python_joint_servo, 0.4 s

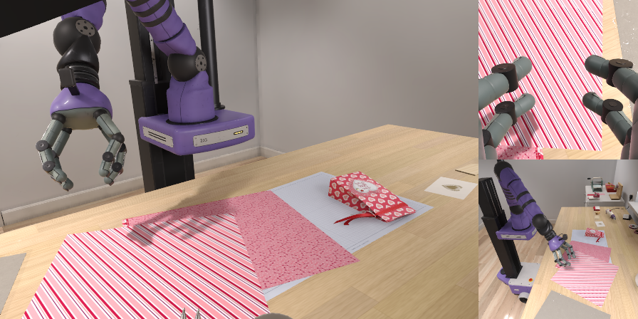R joints 70 36 26 105 -153 -10 -147, 510 -432 897, 58 -23 -78, -37 -93 -1, 43, tips 18 -29 147, 18 30 147, -18 30 147, -18 -30 147. Torso joints 474. Camera 1075 -548 1076, -78 55 -30, 59 81 -5
arm.servo_j([1.222, 0.621, 0.446, 1.825, -2.663, -0.176, -2.562])
arm.gripper.move(0.043)
arm.move_thumb(0.018, -0.029, 0.147)
arm.move_index(0.018, 0.030, 0.147)
arm.move_middle(-0.018, 0.030, 0.147)
arm.move_ring(-0.018, -0.030, 0.147)
torso.move(0.474)

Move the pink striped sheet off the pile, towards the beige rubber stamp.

arm.servo_j([0.735, 0.735, -0.170, 1.533, -2.650, -0.602, -2.395])
arm.gripper.move(0.012)
arm.move_thumb(0.018, -0.012, 0.142)
arm.move_index(0.018, 0.006, 0.140)
arm.move_middle(-0.018, 0.006, 0.140)
arm.move_ring(-0.018, -0.006, 0.140)
torso.move(0.475)
